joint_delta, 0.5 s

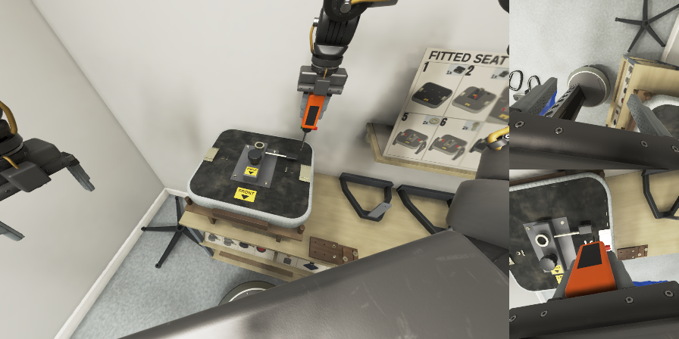R joints 136 32 -128 99 -74 36 -5, 523 -302 470, 0 0 -100, -43 -90 0, 42. L joints 147 37 -129 130 -72 38 -135, 378 316 452, -11 12 -99, 81 -56 -16, 110. Torso joints 810. Base. Head -15 50. Camera 125 -19 752, 62 -17 -77, -26 -97 0

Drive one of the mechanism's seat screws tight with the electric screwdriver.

R503506500505499499499490 L498497501499501500503500 B500500546
